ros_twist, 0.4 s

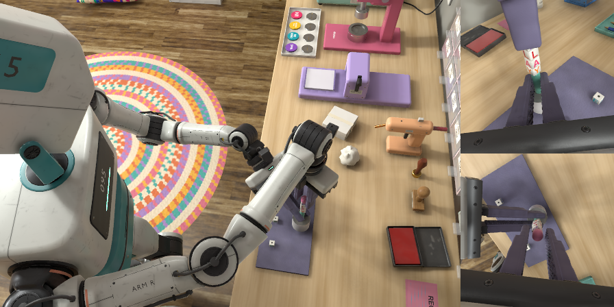R 568 31 165, 0 0 -100, 61 -79 0, 26. L 567 31 70, 51 -70 -51, -81 -59 0, 11. Base. Camera 426 -428 1111, -3 55 -84, 99 -9 -9

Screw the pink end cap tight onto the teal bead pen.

right_twist: {linear: {x: 0.000, y: -0.001, z: 0.002}, angular: {x: -0.01, y: 0.00, z: 1.93}}
right_gripper: {position: 0.026}
left_twist: {linear: {x: 0.000, y: 0.000, z: 0.000}, angular: {x: 0.00, y: 0.00, z: 0.00}}
left_gripper: {position: 0.000}
cmd_vel: {linear: {x: 0.000, y: 0.000}, angular: {z: 0.000}}
